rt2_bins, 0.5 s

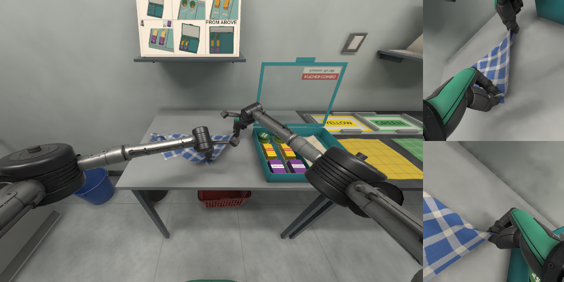R 737 -130 27, 0 3 -100, 100 1 0, 0, tips 14 42 124, 24 49 125, 4 48 125, -10 43 56, -22 42 51. L 573 15 25, 1 0 -100, -100 -2 -1, 0, tips 14 -35 125, 23 -49 125, 6 -48 126, -10 -41 57, -21 -41 52. Base. Head 0 33. Camera 151 0 490, 75 0 -66, 0 -100 0

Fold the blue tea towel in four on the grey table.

0 128 128 128 128 128 128 254 128 128 128 128 128 128 128 128 128 128 128 128 128 128 128 128 128 142 128 128 128 255 128 128 128 128 128 128 128 128 128 127 126 127 128 128 128 128 128 128 128 128
